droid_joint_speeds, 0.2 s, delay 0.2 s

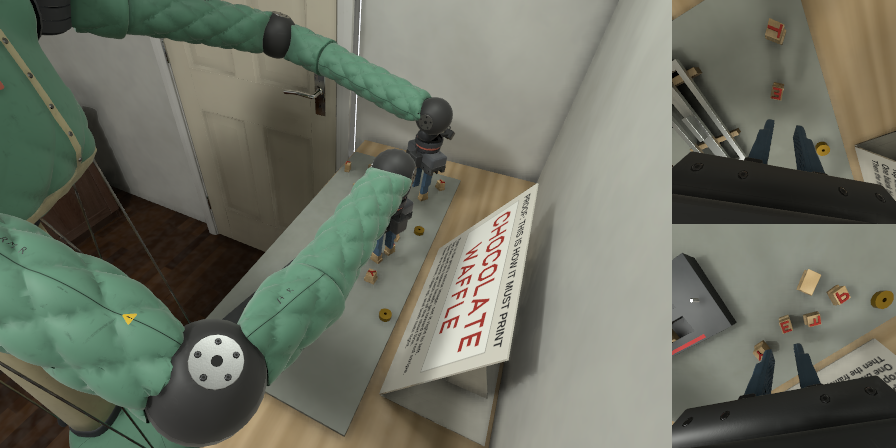R joints 65 18 -84 86 -114 87 -63, 783 71 84, 0 0 -100, 76 65 -1, 28. L joints 67 41 -81 78 75 -80 -115, 896 314 83, 0 0 -100, 48 -88 0, 28. Torso joints 870. Base. Camera 697 -542 709, -3 74 -67, 100 5 1

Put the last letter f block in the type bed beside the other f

[-0.01, -0.12, -0.02, -0.17, -0.01, -0.05, -0.04, 0.75, 0.06, -0.19, 0.04, -0.71, 0.07, 0.03, -0.75, 0.75, -0.001, 0.000, 0.000, 0.00]
